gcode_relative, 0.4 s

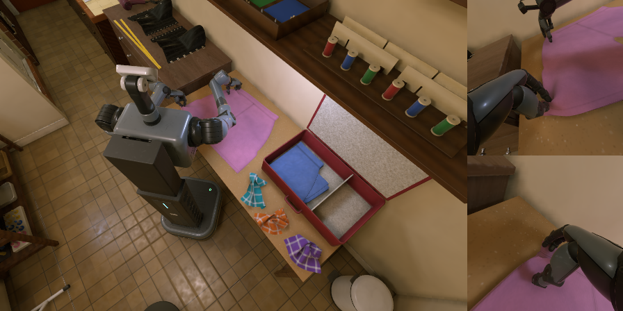R 721 -199 18, 1 0 -100, 77 -64 1, 64, tips 17 6 123, 27 87 125, 6 87 124, -13 40 67. L 511 110 29, -19 -19 -96, -82 57 5, 0, tips 13 -43 122, 24 -55 124, 6 -45 63, -14 -42 57. Base. Camera -429 -411 1218, 46 8 -88, 18 -98 0

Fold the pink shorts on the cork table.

T1 G91 G1 X-0.6 Y0.4 Z-0.3 A0.0 B0.0 C0.0 S41.6
T1 M100 (thumb) -0.2 2.5 -0.1
T1 M100 (index) -0.4 -4.7 -0.1
T1 M100 (middle) 0.0 -2.3 0.9
